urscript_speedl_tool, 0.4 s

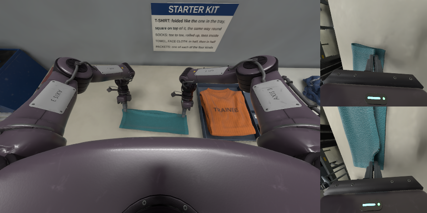R 159 681 276, -6 84 -54, 9 55 83, 3. L -243 680 318, -6 84 -54, 9 55 83, 3. Base. Head 0 63. Camera 716, 0 89 45, 100 0 0

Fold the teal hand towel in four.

speedl(in_tool([0.000, 0.017, -0.010, 0.00, 0.00, 0.00]), a=5) # right
rq_move(218) # right
speedl(in_tool([0.001, 0.016, -0.007, 0.00, 0.00, 0.00]), a=5) # left
rq_move(218) # left
set_base([0.000, 0.000, 0.000])
set_head([0.00, 0.00])
